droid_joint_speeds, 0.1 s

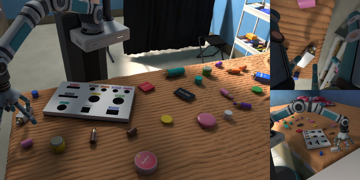R joints 59 56 59 0 65 94, 420 -598 705, 0 1 -100, -89 -45 0, 142, tips 0 -119 127, 110 -36 130, 38 53 147, -32 43 147, -51 -17 147. Torso joints 464. Base. Camera 1327 -653 1398, -64 50 -59, 61 79 1

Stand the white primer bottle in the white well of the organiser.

[0.01, 0.05, 0.12, 0.02, -0.20, 0.03, 0.10, 0.000, 0.000, 0.000, 0.000, 0.000, 0.000, 0.000, 0.000, 0.000, 0.000, 0.000, 0.000, 0.000, 0.000, 0.000, 0.000, 0.000, 0.000, 0.00]
